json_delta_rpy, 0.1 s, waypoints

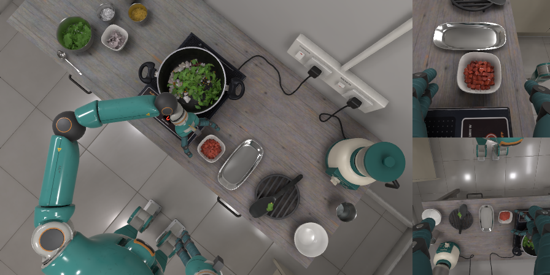R 352 -117 499, 0 0 -100, 0 100 0, 126, tips 0 -75 146, 12 74 147, -12 74 147. L 578 85 114, -4 -64 -77, -100 6 0, 123, tips 0 71 145, 12 -70 146, -12 -70 147. Camera 528 27 1213, 6 5 -100, 63 -77 0

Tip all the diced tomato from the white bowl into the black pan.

{"right": {"position": {"x": 0.4, "y": -0.1, "z": -0.3}}, "left": {"position": {"x": 2.8, "y": -26.6, "z": -53.1}, "rotation": {"roll": 0.0, "pitch": -0.1, "yaw": 0.1}, "grip": 0.97, "thumb": {"thumb_x": 0.0, "thumb_y": -0.1, "thumb_z": 0.1}, "index": {"index_x": 0.0, "index_y": 0.2, "index_z": 0.6}, "middle": {"middle_x": 0.0, "middle_y": -0.1, "middle_z": 0.0}}}
